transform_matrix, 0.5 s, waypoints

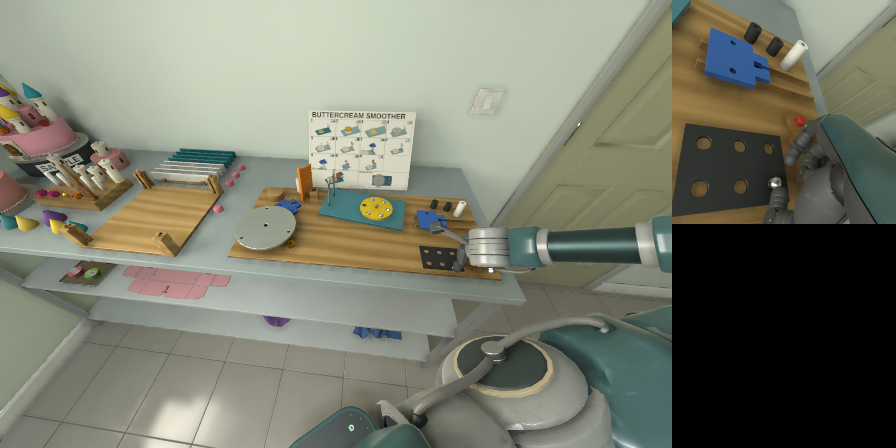R 274 -518 27, 2 -3 -100, 43 -90 4, 13, tips 18 27 106, 17 67 108, 6 44 74, -10 40 66, -21 39 60. Base. Head -29 46. Camera 121 -45 555, 61 -33 -72, -48 -88 0
matrix: 0.902 0.431 0.023 0.274 0.431 -0.902 -0.028 -0.518 0.009 0.036 -0.999 0.027; gripper: 0.013; thumb: 0.018 0.027 0.106; index: 0.017 0.067 0.108; middle: 0.006 0.044 0.074; ring: -0.010 0.040 0.066; little: -0.021 0.039 0.060
base: 0.000 0.000 0.000
head: -0.501 0.801

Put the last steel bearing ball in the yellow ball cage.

matrix: 0.902 0.431 0.016 0.273 0.431 -0.902 -0.024 -0.517 0.004 0.028 -1.000 0.007; gripper: 0.014; index: 0.017 0.067 0.107; little: -0.021 0.039 0.059
head: -0.499 0.801
